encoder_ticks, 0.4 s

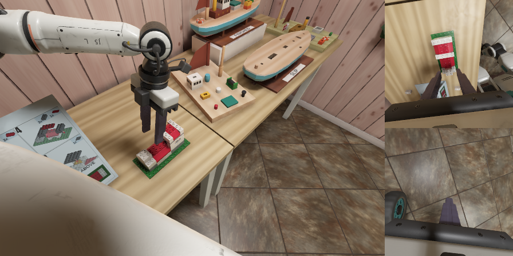R joints -16 9 8 28 -90 -4 -93, 73 -423 333, 19 -27 -94, -5 -96 26, 0. L joints 94 54 -102 110 -83 92 36, 372 271 878, -22 9 -97, -34 -94 -1, 48. Torso joints 344. Base. Head 25 52. Camera 138 32 1306, 56 26 -79, 42 -91 0
1863,2154,2135,2361,1028,2006,990,0,3115,2667,889,3302,1101,3100,2454,48,344,0,0,2048,2333,2639

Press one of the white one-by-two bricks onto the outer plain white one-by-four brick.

1864,2155,2133,2360,1025,2006,994,0,3116,2777,861,3497,1098,3130,2504,48,344,0,0,2048,2333,2639
